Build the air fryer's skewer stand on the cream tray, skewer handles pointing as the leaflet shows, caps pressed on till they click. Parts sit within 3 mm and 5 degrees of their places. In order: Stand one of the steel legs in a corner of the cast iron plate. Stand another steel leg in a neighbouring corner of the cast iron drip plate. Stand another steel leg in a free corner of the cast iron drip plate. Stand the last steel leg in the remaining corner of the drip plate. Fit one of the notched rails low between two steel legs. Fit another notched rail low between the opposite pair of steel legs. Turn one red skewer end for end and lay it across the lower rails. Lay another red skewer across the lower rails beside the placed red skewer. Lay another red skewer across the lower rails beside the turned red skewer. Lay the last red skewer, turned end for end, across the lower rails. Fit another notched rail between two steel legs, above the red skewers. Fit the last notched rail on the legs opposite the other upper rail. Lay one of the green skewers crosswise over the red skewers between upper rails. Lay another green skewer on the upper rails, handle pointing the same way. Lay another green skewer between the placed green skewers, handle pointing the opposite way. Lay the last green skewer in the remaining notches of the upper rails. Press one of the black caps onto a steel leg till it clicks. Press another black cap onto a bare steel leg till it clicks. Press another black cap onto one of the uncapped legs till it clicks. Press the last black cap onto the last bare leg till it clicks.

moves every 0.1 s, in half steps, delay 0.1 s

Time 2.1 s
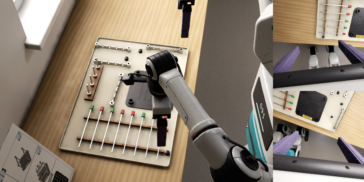C553 R531742501500600500499500600128e596699530 L509753406500600500499500600128e546698342

hold
B500500505
B500500516
B500500532
R498500498 B500500546
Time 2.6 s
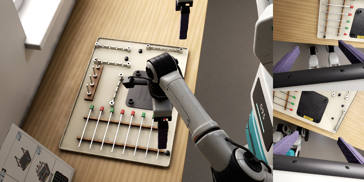C553 R525742495500600500492500600128e590699529 L509753399500600500492500600128e549698338

L500500496 B500500557
R498500498 B500500565
B500500569
B500500569
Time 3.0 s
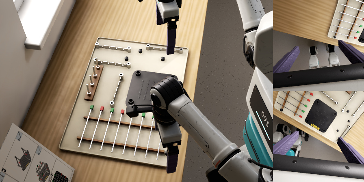C553 R510742474500600500472500596128e567699521 L513753377500600500472500596128e564698326

B500500564
L500500500 B500500556
B500500544
B500500530
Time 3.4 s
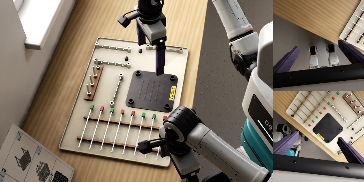C553 R501742456500600500457500590128e548699510 L520753360500600500457500590128e579698317

R502500502 L500500502 B500500515
R501500504 L498500504
hold
hold
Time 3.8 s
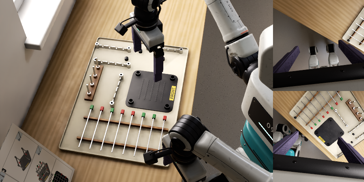C553 R500742455500600500456500590128e546699509 L520753359500600500456500590128e581698317

hold
hold
R500500502
R498500504500502500500
R495498509498504502500
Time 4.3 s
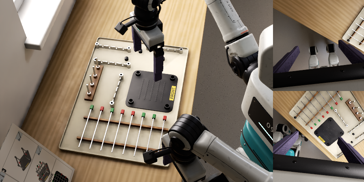C553 R500742455500600500457500590128e546699509 L520753359500600500456500590128e581698317

R492496515496508501500e509506511
R491496523494510501500e514506514
R488496529494512503500e516508516
R484496534494514503500e516512520
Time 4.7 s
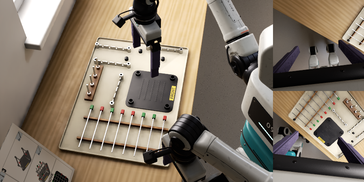C553 R498741460498600496463503593128e549701512 L520754359500600500456500590128e581698317

R483496540492518503500e517516522
R482498544489520505500e519520525
R482500548489520505500e521524527
R479502552488520502500e519526527
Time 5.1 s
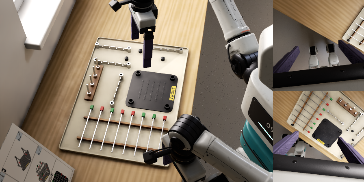C553 R494740469494599488477510597128e553706518 L520753359500600500456500590128e581698317

R479508556486522502500e519530527
R481514558486524502500e519536529
R481518556486524500500e515540526
R481524554484522498500e511542524
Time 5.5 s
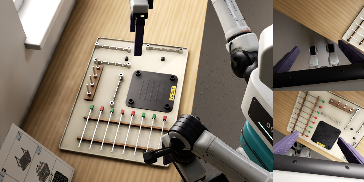C553 R490743482490597478494522597128e556714524 L520753359500600500456500590128e581698317

R479534552484520498500e507546521
R480542546484518496500
R481548536485516492500
R481554524487514490500e491552511
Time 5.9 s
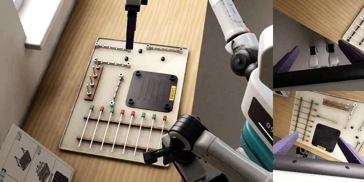C553 R485752492489593466508535593128e557725528 L520753359500600500456500590128e581698317

R480560512487510490500e481552506
R480564501489506489500e478554501
R479566489494504487500e470552496
R479560477496500487500e463542489
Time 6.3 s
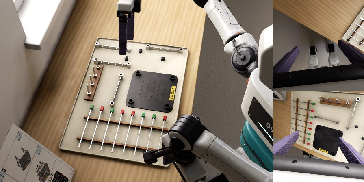C553 R481766492495591458517542589128e552737529 L520753359500600500456500590128e581698317

R478556469498498488500e459534487
R478550465499496490500e458530481
R477542461503494492500e457524476
R477534461507494493500e455514474 Le502498500
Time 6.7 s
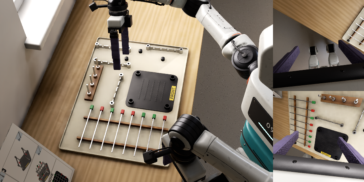C553 R476777485503590458517541589128e542744524 L520753359500600500456500590128e581698317

R475524459509494495500e455504470
R471516458513492496500e452494468 Le502500500
R472510462514492498500e458488467
R477502473514494500500e467484472
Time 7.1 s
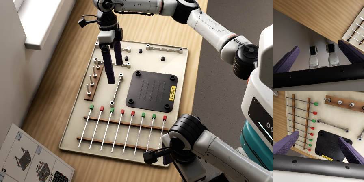C553 R469781475509594467513532594128e532743518 L520753359500600500456500590128e582698317

R478498479516496502500e471478474 Le498502498
R478492483518496504500e475472475
R477484487518496504500e475472473
R479480493518498504500e481470475
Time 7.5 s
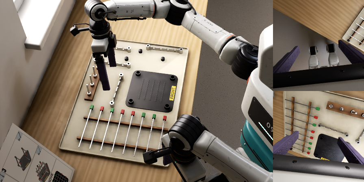C553 R465779472508597478510521597128e526738512 L520754359500600500456500590128e581698317

R482480498517500506500e486470480
R482478502515500506500e492468483
R483478504515502506500e490472483
R485478506513502506500e492474485
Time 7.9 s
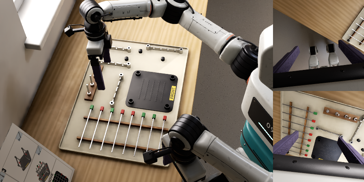C553 R461773473504600492510508599128e524731507 L520753359500600500456500590128e581698317

R489480507511502505500e497476490
R491480507509502505500e499480492
R493484505508500503500e499484492
R495488505506500503500e497488494
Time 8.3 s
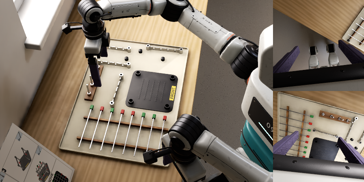C553 R459769474501600499511501599128e523726505 L520754359500600500456500590128e581698317

R496492503504502502500e500494498
Re500496498
hold
hold
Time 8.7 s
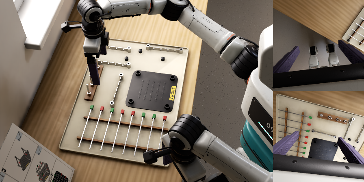C553 R459769474500600500512500599128e523725505 L520754359500600500456500590128e581698317

hold
R500502500500500500460
R496510501500500500460 L500500498
R488520502500502500460 L500500496
R477538505500504500500 L503500494
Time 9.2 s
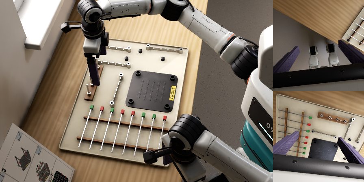C553 R458770475500600500512500599128e523726504 L520753359500600500456500590128e581698317

R467552506500504500460 L505500491
R461560509500506500460 L505500489
R461562509500506500460 L506500487
R461560509502506502464 L505500489
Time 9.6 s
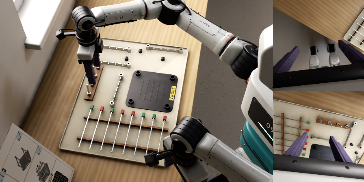C553 R451782476501600500516500599051e519729501 L521753357500600500456500590128e583698315

R465556508502506502500 L505500491
R473542505 L503500492
R483526504500502502500 L503500494
R492512503
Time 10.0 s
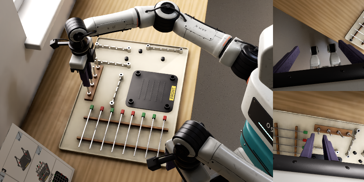C553 R444793478500600500519499598026e516732497 L522753355500600500456500590128e584699313

hold
hold
hold
R500512498
R502526498
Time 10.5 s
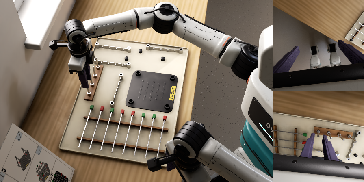C553 R443795478500600500519500598026e516733497 L523753355500600500456500590128e584699313

R502540500
R500546500
R500538500
R500524500
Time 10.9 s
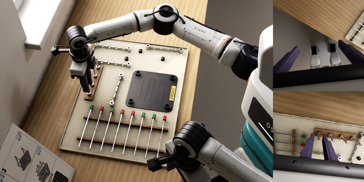C553 R443803478500600500519500598026e516736498 L522753355500600500456500590128e584699313

R500510500
hold
R500500500
hold
R500500500500500500474
hold
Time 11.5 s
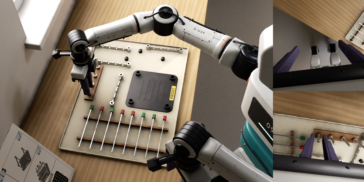C553 R443805478500600500519500598026e516736498 L522753355500600500456500590128e584699313

hold
hold
hold
hold
R500498500
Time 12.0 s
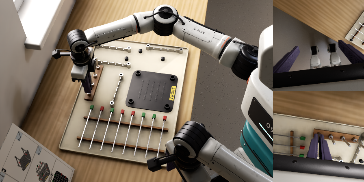C553 R443805478500600500519500598006e516736498 L522753355500600500456500590128e584699313

R500486500
R500468500
R500450500
R506442499e502474498
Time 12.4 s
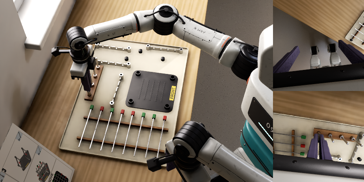C553 R443798478500600500519500598006e516734498 L522753355500600500456500590128e584699313

R527454495
R554474491
R583490484
R605498479
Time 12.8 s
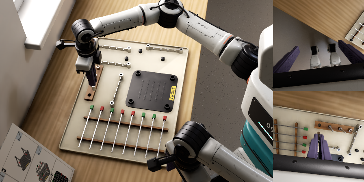C553 R457791475499600501519499598006e523733507 L522754355500600500456500590128e584698313

R616500476
R618500476
R620500477
R620500477
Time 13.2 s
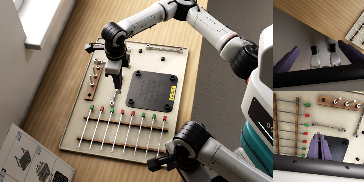C553 R483791470498600501519500598006e535739520 L522754355500600500456500590128e584698313

R620502477
R618502476
R614500478
R605500481
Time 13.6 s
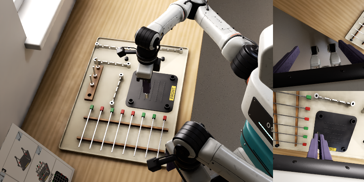C553 R505792465498600501519500598006e545745526 L522753355500600500456500590128e584698313

R581500484
R552502490
R525510495
R508518497
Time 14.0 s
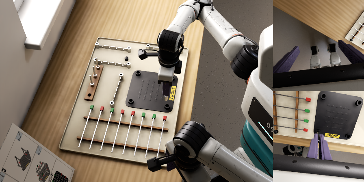C553 R518793463499600500519500598006e548747528 L522753355500600500456500590128e584698313

hold
R500504500
hold
hold
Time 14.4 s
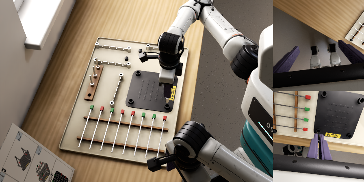C553 R518794463500600500519500598006e549747528 L522753355500600500456500590128e584698313

R500508500
R500518500e506510501
R500524500e504510500
R500524498e506508503
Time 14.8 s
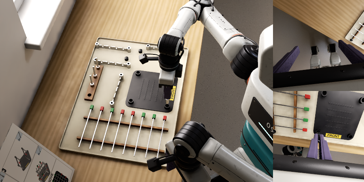C553 R518798463500600500519500598006e549749528 L522754355500600500456500590128e584699313

R500524500
R500520500
R500518500
R498516500
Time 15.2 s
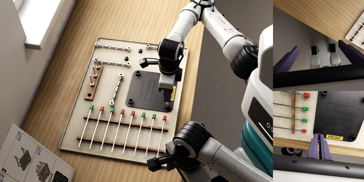C553 R518802462500600500519500598006e551750528 L522753355500600500456500590128e584698313

R500510500
hold
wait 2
R500500500500502500520
hold
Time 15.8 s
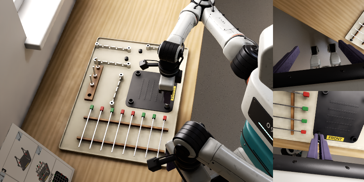C553 R518804462500600500520500598006e551750529 L522753355500600500456500590128e584699313

hold
hold
hold
hold
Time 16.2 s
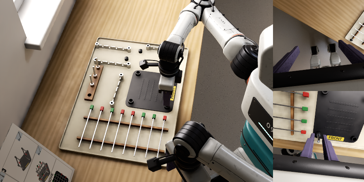C553 R518804462500600500520500598026e551750529 L522753355500600500456500590128e584699313

R500486500
R500460500
R498446502
R494450503
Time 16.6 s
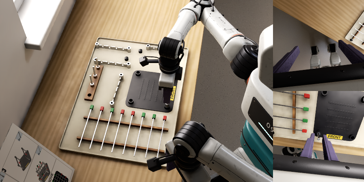C553 R518796463499600500520500598026e549749528 L522753355500600500456500590128e584699313

R478468515500504500500
R453488534500510500500
R429498552500516500500
R409500563500520500500
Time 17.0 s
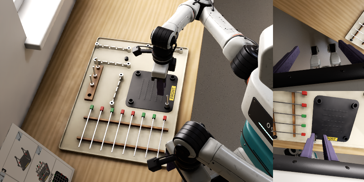C553 R508792469500600500527500596026e549748528 L522753355500600500456500590128e584699313

R399500570500522500500
R396502574502524500500
R396500574502524502500
R396500572502522502500
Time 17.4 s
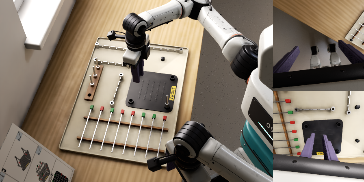C553 R486792485501600499544500590026e545746526 L522753355500600500456500590128e584698313

R396500572502522502500
R394500573502522502500e453468470 Le500500500
R396500572502522502500
R401498568503522504500
